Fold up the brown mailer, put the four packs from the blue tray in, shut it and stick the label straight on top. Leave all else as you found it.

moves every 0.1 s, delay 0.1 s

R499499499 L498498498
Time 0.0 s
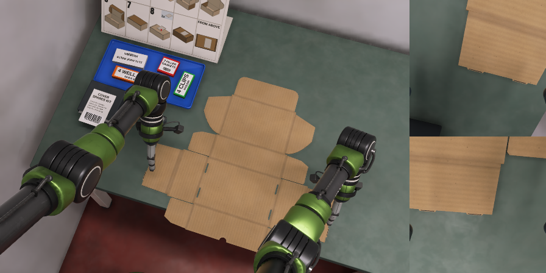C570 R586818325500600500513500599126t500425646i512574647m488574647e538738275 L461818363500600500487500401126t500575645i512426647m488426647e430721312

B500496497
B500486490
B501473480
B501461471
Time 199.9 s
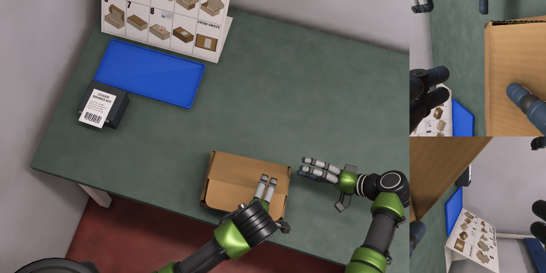C570 R562803343403508524486404477104t500439646i512560647m488560647e577751256 L535789319529565571476576440055t500537645i512464646m488465647e453758244

R458535512518480489500
R475522503
hold
hold
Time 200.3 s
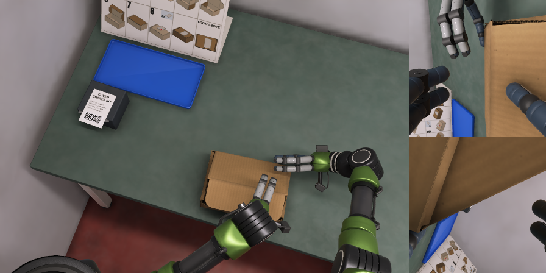C570 R549814348401516504484412455104t500439646i512560647m488560647e577747266 L535789320529565571476576440055t500536645i512464646m488465647e453758244

hold
hold
Lt500502500
R498500496501500500500t500504500i500495500m500496500 L499502499t500502501
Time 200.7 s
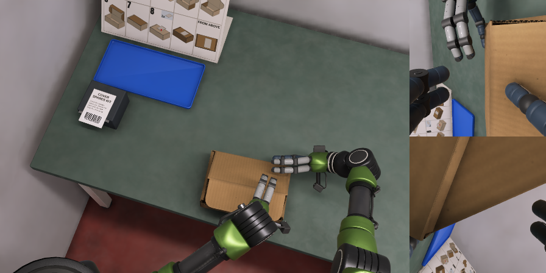C570 R549814348401517504483413454104t500439646i512560647m488560647e577747266 L535789319529565571476576440054t500536645i512464646m488465647e453758244

R497502490504500498500 L499507498500501500500
R497504487505500498500m500496500 L499512498501501500500
R497503489504500498500t500502500 L500517500503501499500t500503500
Rt500509501i500493501m500493501 L500518503504500499500
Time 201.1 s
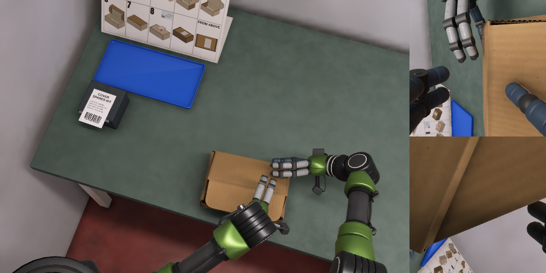C570 R548816345402518505482415451096t500443646i512556647m488556647e575750261 L535792319529564571475577441055t500536646i512464646m488465647e452758243

Rt500502500i500498500m500498500 L501517507
R499500498501499500500t500509500i500494500m500494500 L501516508502500499500
R499501497504499499500t500500499i500503499m500502499 L501518508
R499502495508498497500i500503500 L500521504499500500500
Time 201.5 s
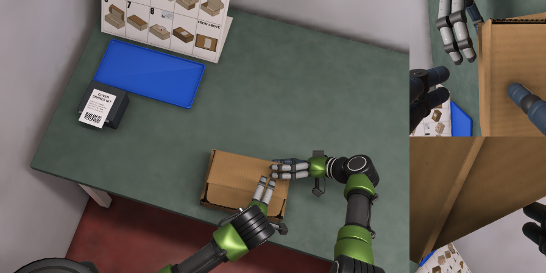C570 R549816345402519505481416449090t500444645i512551647m488551647e575750261 L535797321530562572476578442057t500539645i512464646m488465647e452758243

R498504493512498495500i500503500 L500525501496500502500
R497506492513497494500i500502500m500502500 L499527498493500503500t500500501
R497508492513497495500t500501501 L499526497491500504500t500499501
R498508493510498496500m500501500 L500521496491500503500
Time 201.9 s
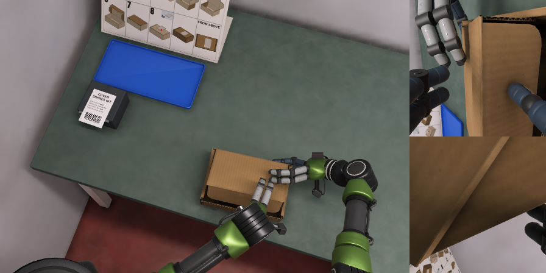C570 R548818343403524505478427435095t500443645i512555647m488555646e573752256 L535807320527569567473572436057t500539646i512464646m488465647e454758244

hold
L500506498t500498500
hold
hold
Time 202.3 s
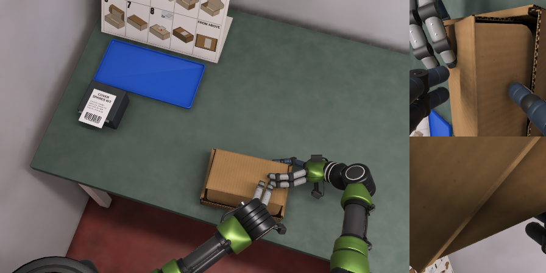C570 R548818343403525506477430433095t500443646i512556647m488555646e573752254 L535809320527572564472569433057t500538646i512464646m488465647e455758245

R499502497 Lt500498500
Lt500497499
hold
R499501498500499499500t500501500m500501500 L500499500
R499501500504496494500 L499496496
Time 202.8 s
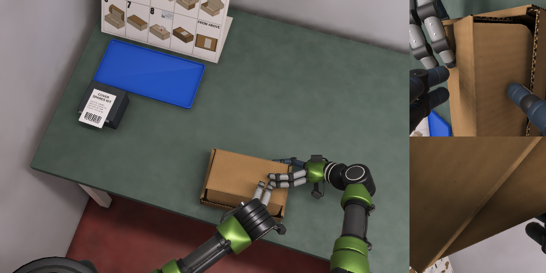C570 R548819343403525506477430433095t500443646i512556647m488555646e573752255 L535809320527572564472569433056t500538645i512464646m488465647e455758245

R499501502508491487500t500499500i500498500m500499500 L497491490t500497500
R499501502512487480500t500506501i500495501m500494501 L490481486
R498502499515485475500t500513501i500488501m500489501 L481473485t500502500i500497500m500496500
R497501497517485472500t500521500i500481501m500484501 L463476499t500504500
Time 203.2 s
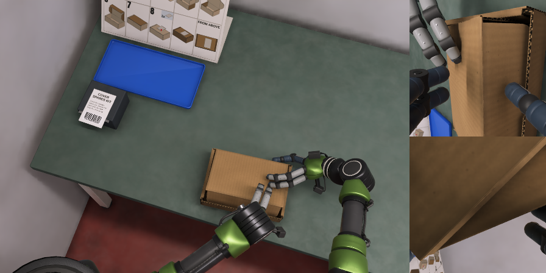C570 R548819343409542499474442423088t500449646i512557646m488550647e571753253 L533804316527572564473569433055t500536645i512464646m488464647e452758243

R497500496519487470500t500519498i500479500m500485499 L446486515500499500500m500498500
R497500496519490473500t500494499i500498500m500506499 L433496529500498499500t500505500i500495500m500496500
R497501496518493477500t500490499i500499499m500507499 L428500535500497499500i500497500m500497500
R498497498513496485500t500483499i500507499m500513499 L426501536501497499500t500506500i500494500m500494500
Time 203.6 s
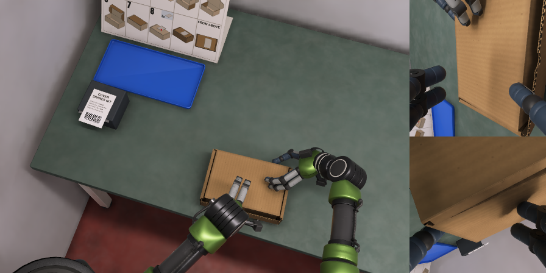C570 R548820343426567500471468410076t500453646i512548647m488546647e567756245 L513801323527572564474569433065t500541645i512460646m488460647e446757235

R499493499t500492500i500507500m500507500 L426501536502496499500t500503500i500497500m500497500
R500484500t500496500i500507500 L426501535503496500500t500506500i500493500m500493500
R500476499501499498500t500505500i500496500m500495500 L426501535503496500500t500503500i500497500m500497500
R502471491503496487500t500505500i500495500m500495500 L425501535503496500500t500507500i500493500m500493500
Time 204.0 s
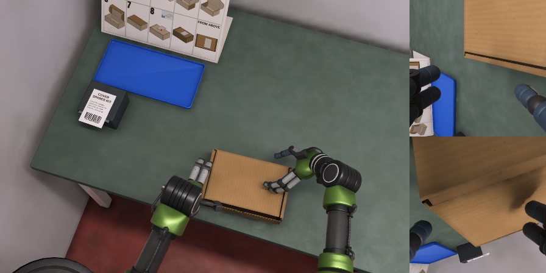C570 R548816343431572503470475408088t500446645i512553646m488551647e565757241 L489801335526571566477571433076t500547645i512454647m488454647e448757229

R505470481505492474500t500508500i500492500m500493500 L424501534503496500500t500503500i500497500m500497500
R507470471507489462500t500512500i500488500m500490500 L424501534504497500500t500507500i500493500m500493500
R508471468507489459500t500506500i500495500m500496500 L424501533504498500500t500503500i500497500m500497500
R506478475506492468500t500502500m500498500 L424501533504498500500t500507500i500493500m500493500
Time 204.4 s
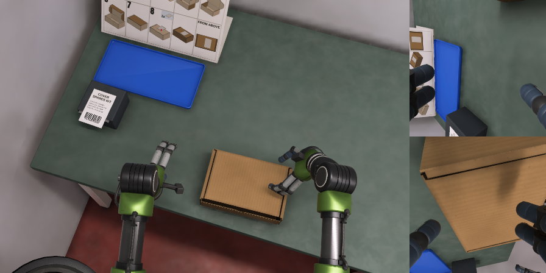C570 R550807335460591503474492404067t500458645i512542646m488542647e563758230 L464802346525568569480573435088t500553645i512448647m488448647e454757232

R504487486t500503500i500498500m500498500 L424501534504499500500t500503500i500497500m500497500
R502495495501498493500t500512499i500491500m500491500 L424501534504499501500t500507500i500493500m500493500
Rt500501500i500499500m500499500 L423501534504500501500t500503500i500497500m500497500
Rt500509499i500492499m500492499 L423500533504501500500t500507500i500493500m500493500
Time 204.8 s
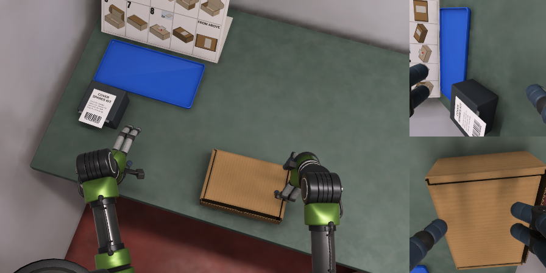C570 R552804332475597505477499403056t500464645i512538646m488537647e562758226 L440802357525565572480576438100t500559645i512442647m488442647e454758245

Rt500497500i500501500m500501500 L425499530504501500500
L444498521504501500500
Ri500502501 L468498510
Ri500501500m500501500 L488499503501500501500
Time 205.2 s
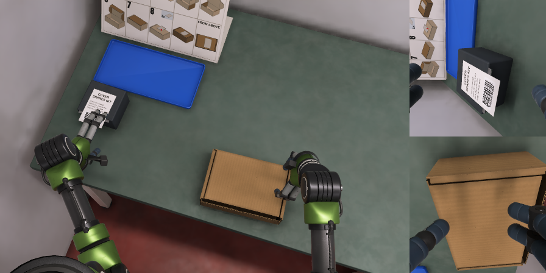C570 R551804332475597504477498403059t500462645i512538647m488538647e562758226 L420802365527561574480579442109t500564645i512438647m488438647e448757256

hold
hold
hold
hold
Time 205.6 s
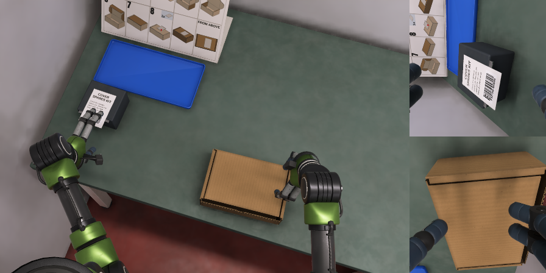C570 R552804332475597504477498403059t500461645i512538646m488538647e562758226 L419802365526562574479579442109t500564645i512438647m488438647e447757257

L492514497509500496500t500497500i500503500m500502500
L484528495518501492500t500488500i500511500m500511500
L478539491525500490500t500488500i500511500
L476541492528499490500t500488500i500511500m500511500
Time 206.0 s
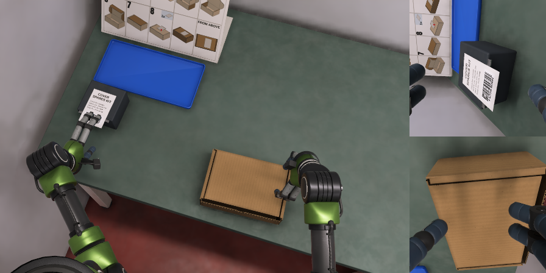C570 R552804332475597504477498403059t500461645i512538646m488538647e562758226 L415809365531548582484588455091t500554646i512446647m488446647e447757254

L477539501526498492500t500488500i500511500m500511500
L480535513522498493500t500488500i500511500m500511500
L486528525517498495500t500488500i500512500m500511500
L493522531513499496500t500488500i500512500m500511500
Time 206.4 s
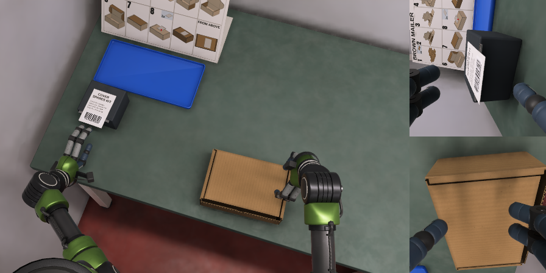C570 R552804332475597504477498403059t500461645i512538646m488538647e562758226 L409820368533521592493598480065t500541646i512459647m488458647e442756259

L500513532508499498500t500488500i500512500m500512500
L506506529504499499500t500488500i500512500m500512500
L508501522t500488500i500512500m500513500
L507499514t500495500i500506500m500506500
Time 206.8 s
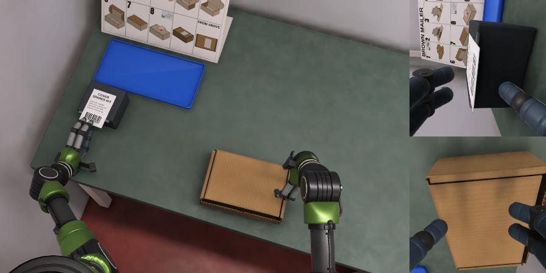C570 R551804332475597504477498403059t500461645i512538646m488538647e562758226 L409824378532514594496599487036t500526646i512473647m488472647e436753269

L504499507t500495500i500506500m500506500
Lt500495500i500506500m500506500
Lt500495500m500506500
Lt500494500i500506500m500506500
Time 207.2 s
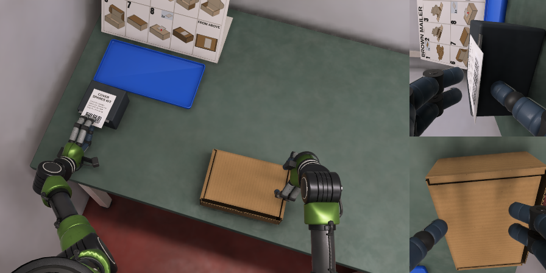C570 R552804332475597504477498403059t500461645i512538646m488538647e562758226 L410824380532514594495599487023t500520646i512480647m488479647e435752271

Lt500495500i500506500m500506500
Lt500495500i500506500m500506500
Lt500494500i500506500m500506500
Lt500495500i500506500m500506500
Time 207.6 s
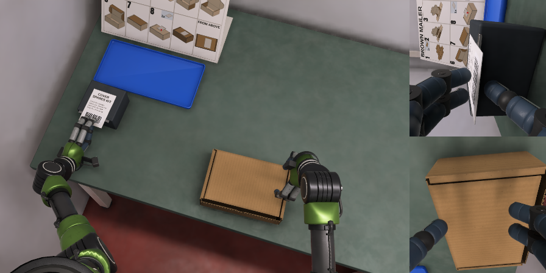C570 R551804332475597504477498403059t500461645i512538646m488538647e562758226 L410824380532514594495599487010t500514646i512487647m488486647e435752271

Lt500494500i500506500m500506500
Lt500494500i500506500m500507500
Lt500495500i500506500m500507500
Lt500493497i500506497m500506497
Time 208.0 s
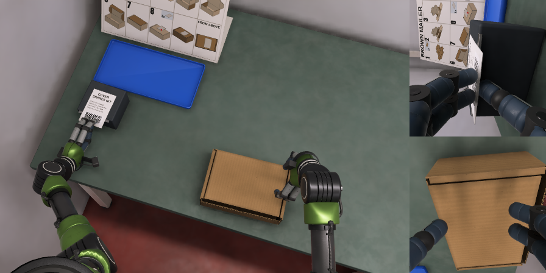C570 R551804332475597504477498403059t500461645i512538646m488538647e562758226 L410824380532514594495599487000t500508646i512492648m488492648e435752271

Lt500484491i500514493m500513493
L501498499t500475483i500520488m500520488
L500492496t500475483i500521488m500521488
L498484491t500476484i500522488m500522488
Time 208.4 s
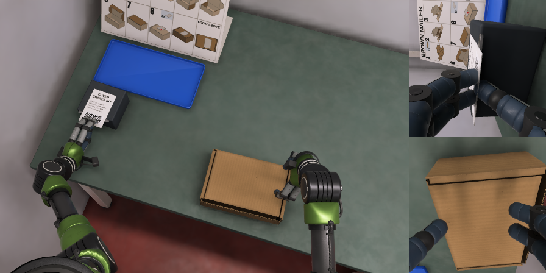C570 R552804332475597504477498403059t500461645i512538646m488538647e562758226 L410823381532514594495599487000t500505644i512494646m488494646e435752270

L495471483498500501500t500476485
L496461474497500501500
L516460472497499501500
L542468472497498501500
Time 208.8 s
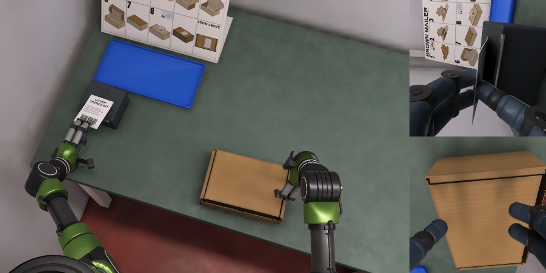C570 R551804332475597504477498403059t500461645i512538646m488538647e562758226 L410813374532517593495599484000t500505644i512494646m488494646e442756260

L562474473496497501500
L570477473495498501500
L572478473493498501500
L572480473491499501500
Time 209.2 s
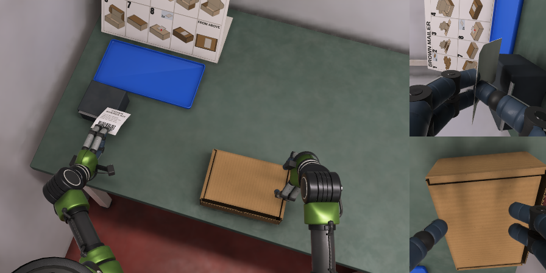C570 R552804332475597504477498403059t500461645i512538646m488538647e562758226 L431806366529524593494597477000t500504644i512494646m488494646e455758243

L572483474490500500500
L572486475489501500500
L573489475490501500500
L573490475492502501500
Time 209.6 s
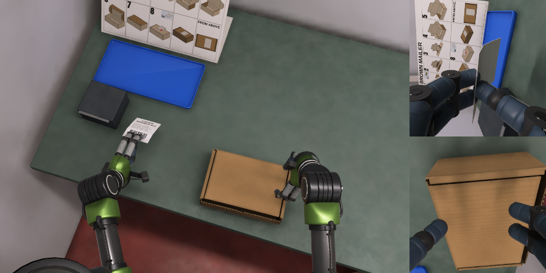C570 R552804332475597504477498403059t500461645i512538646m488538647e562758226 L455801358528535589493593465000t500504644i512494646m488494646e457757230

L573492474493502501500
L573492473494502501500
L573492472495502501500
L572493471496501501500
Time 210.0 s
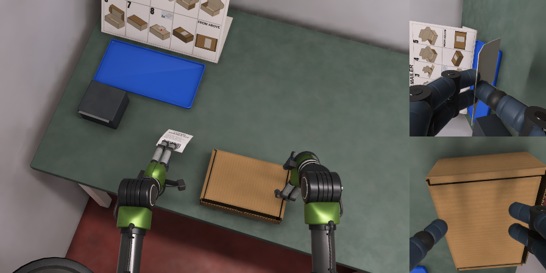C570 R552804332475597504477498403059t500461645i512538646m488538647e562758226 L479799350528543586491590458000t500504644i512494646m488494646e450756224

L572494471497501501500t500478486i500522488
L572495471498500502500
L573497470500499502500
L573499468501498502500
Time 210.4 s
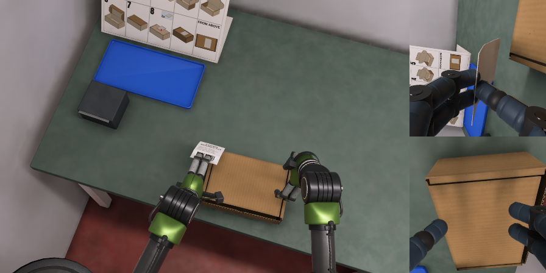C570 R552804332475597504477498403059t500461645i512538646m488538647e562758226 L503797341526546585489589456000t500505644i512494646m488494646e444756228

L572501467501497502500
L567502467500497502500
L548502476500497501500
L526501486
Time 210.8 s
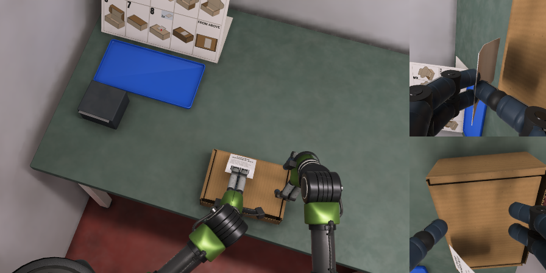C570 R552804332475597504477498403059t500461645i512538646m488538647e562758226 L524798331522545587489589456000t500505644i512494646m488494646e446757238

hold
hold
L500499499
hold
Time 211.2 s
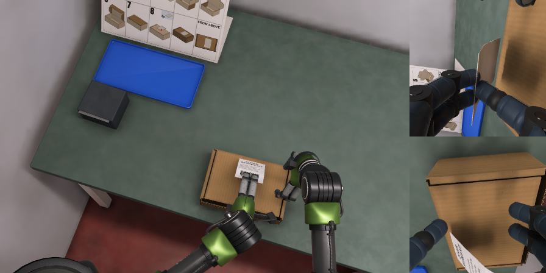C570 R552804332475597504477498403059t500461645i512538646m488538647e562758226 L527798330521545587489589456000t500505644i512494646m488494646e446758239

R499498505500501499500t500508500i500492500m500492500 L500504500499501500500
R497496515499502498500t500512500i500488500m500488500 L499513500
R490496527499502495500t500512500i500488500m500488500 L498520498498501501500
R479499536499501493500t500511500i500488500m500488500 L497521494
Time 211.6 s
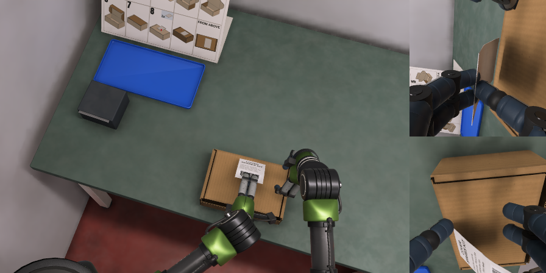C570 R551803336477597504476498403040t500471645i512529647m488528647e562758231 L527801330522546586489589455000t500505644i512494646m488494646e447758239

R466503536500500491500t500511500i500488500m500488500 L496519490500501500500
R454507526499500490500t500511500i500488500m500488500 L496518487503500499500
R451513511499500489500t500502499i500498499m500498499 L496517486505500498500
R454520498498500488500t500511496i500491497m500491497 L497517487505500498500
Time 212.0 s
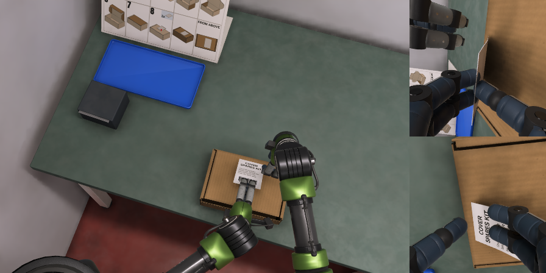C570 R538806346487599503475499403016t500483645i512517646m488516647e559756243 L526807327522545587489589457000t500505644i512494646m488494646e444757238

R466525491498500489500t500503500i500498500m500498500 L497515489504501499500
R479528489498500491500t500509497i500492498m500492498 L499511493503501499500
R491528491499500494500t500515493i500487495m500486495 L499507496t500478487i500523487
R497527493499500497500t500498502i500501501m500501501
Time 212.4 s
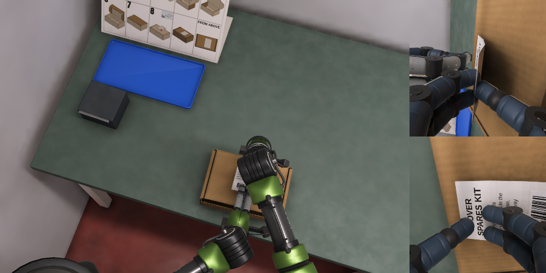C570 R530816343499600500475500403000t500496640i512506643m488506643e555756244 L525812324523541588490591461000t500505644i512494646m488494646e442757237

R499520496t500503499i500497499m500497499
R500512497t500492505i500506503m500506503
Rt500499501i500500501m500500501 Lt500489494i500512494m500512494
Rt500502500i500498500m500497500 Lt500499500i500500501m500501500
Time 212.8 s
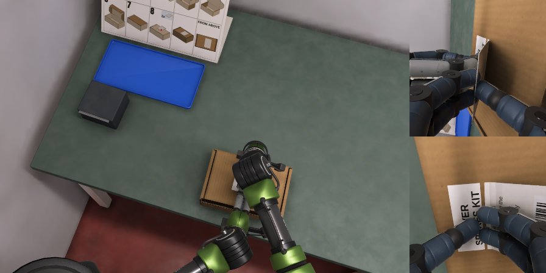C570 R530818343500600500475500403000t500493642i512508644m488508644e555755244 L525812324523541588490591461000t500505644i512494646m488494646e442757237

Rt500503499i500497499m500496499 Lt500501500i500498500m500498500
Ri500498500m500497500 Lt500502500i500497500m500497500
Rt500500501m500500501 Lt500503499i500496499m500496499
Rt500498501i500501501m500502501 Lt500509500i500492500m500492500
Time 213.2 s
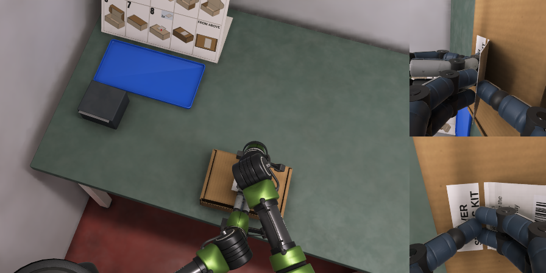C570 R529819342500600500475500403000t500495641i512506643m488505643e555756244 L525812324523541588490591461000t500508644i512491646m488491646e442757237

Rt500496502i500502502m500503502 Lt500513500i500490500m500490500
Ri500503502m500504502 Lt500514501
Rt500494503i500504503 Lt500512501
Rm500505502
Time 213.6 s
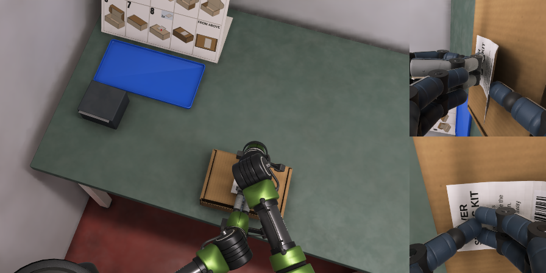C570 R529819342500600500475500403000t500495642i512506644m488505644e555756244 L525812324523541588490591461024t500523645i512482646m488482646e442757237

Rt500494503 L499500495t500506500i500497500m500497500
Rt500494503i500505502m500505502 L497500487t500504500i500498500m500498500
R500505497500500500500t500493503i500506502m500505502 L494497476i500497500m500497500
R499506494501500500500t500490503i500509502m500508502 L491492465t500498500
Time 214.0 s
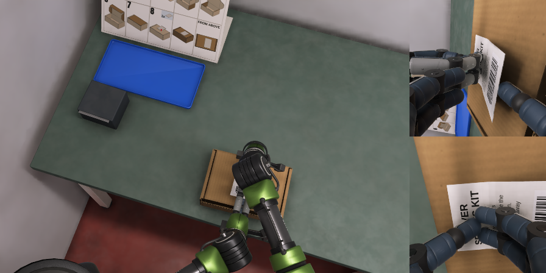C570 R529818342500600501475501403000t500494642i512507644m488507644e555756244 L524811319523541588490591461033t500529645i512479647m488479646e440757236

R498506490502500499500t500486504i500512503m500512503 L482482459498500501500i500500499m500500499
R498506486t500477504i500520503m500520503 L470470458495500502500i500499500m500499500
R497507484501500500500t500484504i500513503m500513503 L456462465490499503500t500502500i500494500m500494500
R497507483500500500500t500476502i500522502m500522502 L445458477486499504500
